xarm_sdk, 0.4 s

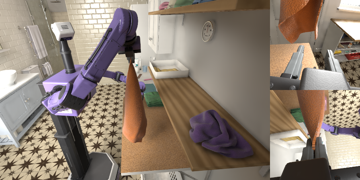R 494 -177 1465, -2 62 -79, -99 -11 -6, 7. L 469 -19 1092, -16 -97 -21, -99 17 0, 46. Base. Camera 597 -817 1647, -12 87 -47, 99 12 -3
right.set_servo_cartesian([494.1, -177.2, 1464.9, -175.9, 37.9, -81.2])
right.set_gripper_position(61)
left.set_servo_cartesian([469.4, -19.2, 1092.1, -179.2, -78.2, -100.3])
left.set_gripper_position(412)
base.move(0.0, 0.0, 0.0)

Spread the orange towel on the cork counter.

right.set_servo_cartesian([494.0, -177.3, 1465.0, -175.9, 37.9, -81.1])
right.set_gripper_position(36)
left.set_servo_cartesian([469.3, -19.2, 1092.1, -179.1, -78.2, -100.4])
base.move(0.1, 0.0, 0.0)
